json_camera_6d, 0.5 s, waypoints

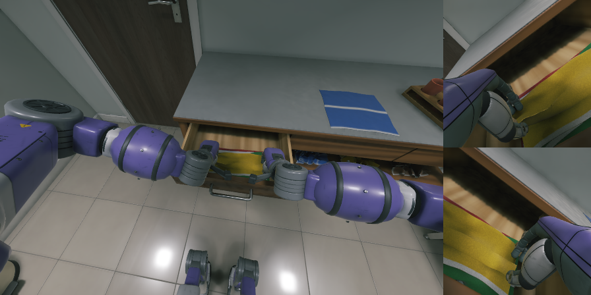R 164 71 565, 2 45 89, 15 -88 44, 23, tips 15 28 124, 21 65 125, 4 66 125, -13 66 121. L -31 47 581, 2 45 89, -15 88 -44, 23, tips 15 -28 124, 21 -65 126, 3 -66 125, -13 -66 121. Base. Head 8 56. Camera 1225, 0 -56 -83
{"right": {"position": [0.164, 0.071, 0.565], "rotation": [-0.989, -0.123, 0.085, 0.148, -0.885, 0.442], "gripper": 0.023, "thumb": [0.015, 0.028, 0.124], "index": [0.021, 0.065, 0.125], "middle": [0.004, 0.066, 0.125], "ring": [-0.013, 0.066, 0.121]}, "left": {"position": [-0.031, 0.047, 0.581], "rotation": [0.989, 0.122, -0.084, -0.147, 0.885, -0.442], "gripper": 0.023, "thumb": [0.015, -0.028, 0.124], "index": [0.021, -0.065, 0.126], "middle": [0.003, -0.066, 0.125], "ring": [-0.013, -0.066, 0.121]}, "base": [0.000, 0.000, 0.000], "head": [0.140, 0.978]}

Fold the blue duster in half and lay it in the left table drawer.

{"right": {"position": [0.166, 0.040, 0.538], "rotation": [-0.989, -0.124, 0.084, 0.150, -0.820, 0.553], "gripper": 0.023, "thumb": [0.015, 0.028, 0.124], "index": [0.021, 0.065, 0.125], "middle": [0.004, 0.066, 0.125], "ring": [-0.013, 0.065, 0.122]}, "left": {"position": [-0.029, 0.014, 0.555], "rotation": [0.989, 0.122, -0.083, -0.147, 0.822, -0.550], "gripper": 0.023, "thumb": [0.015, -0.028, 0.124], "index": [0.021, -0.066, 0.125], "middle": [0.003, -0.066, 0.125], "ring": [-0.013, -0.065, 0.121]}, "base": [0.000, 0.000, 0.000], "head": [0.139, 0.976]}
